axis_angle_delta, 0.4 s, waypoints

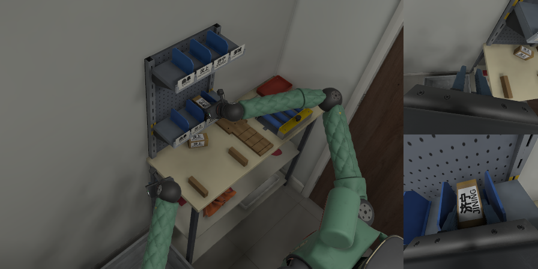R 887 -67 304, 85 0 -53, 0 -100 -1, 48. L 732 368 248, 68 -18 -71, -26 -97 0, 22. Base. Camera 9 919 1656, 43 -48 -76, -68 -73 8

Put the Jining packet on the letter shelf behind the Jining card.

right position: 0.0 0.0 -0.2; gripper: 5.6
left position: 0.0 0.0 0.0
base: 0.0 0.0 0.0
